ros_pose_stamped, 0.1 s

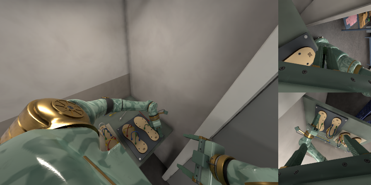R 310 37 305, 18 63 -76, -83 -32 -46, 100. L 415 181 81, -11 -60 -79, -62 -58 53, 11. Base. Head 46 39. Camera 91 62 707, 54 56 -63, 72 -70 0
right_pose: {position: {x: 0.3103, y: 0.0369, z: 0.3055}, orientation: {x: -0.808, y: 0.477, z: 0.088, w: 0.335}}
right_gripper: {position: 0.1000}
left_pose: {position: {x: 0.4153, y: 0.1813, z: 0.0814}, orientation: {x: 0.888, y: -0.328, z: 0.057, w: 0.318}}
left_gripper: {position: 0.0110}
base: {forward: 0.0000, left: 0.0000, turn_left: 0.000}
head: {pan: 0.799, tilt: 0.682}

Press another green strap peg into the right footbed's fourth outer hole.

right_pose: {position: {x: 0.3102, y: 0.0370, z: 0.3055}, orientation: {x: -0.808, y: 0.477, z: 0.088, w: 0.335}}
left_pose: {position: {x: 0.4237, y: 0.2012, z: 0.0840}, orientation: {x: 0.931, y: -0.181, z: 0.011, w: 0.318}}
left_gripper: {position: 0.0000}
